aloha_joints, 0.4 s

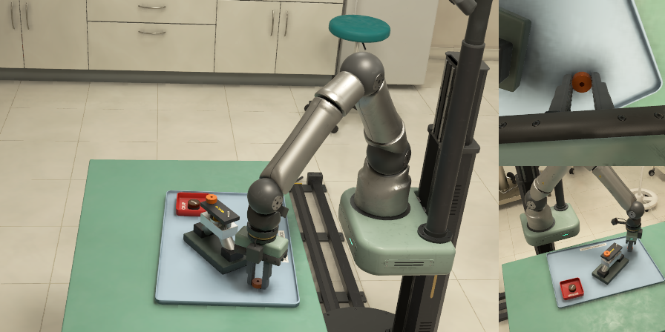R joints -52 34 -10 98 7 49 -20, 422 373 21, 0 0 -100, -85 52 0, 25. Torso joints 368. Camera 662 1833 1106, -12 -87 -47, -99 10 6
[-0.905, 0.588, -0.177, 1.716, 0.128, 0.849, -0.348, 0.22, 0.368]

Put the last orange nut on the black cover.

[-0.877, 0.533, -0.155, 1.697, 0.097, 0.919, -0.439, 0.00, 0.368]
